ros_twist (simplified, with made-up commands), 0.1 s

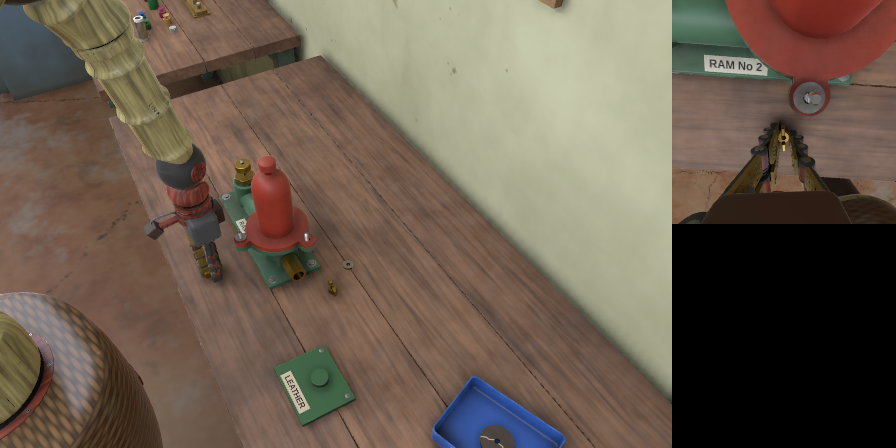R 446 93 21, 0 0 -100, -24 -97 0, 14. Camera 100 -603 902, 49 48 -72, 67 -74 -3

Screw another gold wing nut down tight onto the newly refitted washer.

twist: {linear: {x: 0.008, y: 0.002, z: 0.081}, angular: {x: 0.00, y: 0.00, z: 0.00}}
gripper: {position: 0.007}
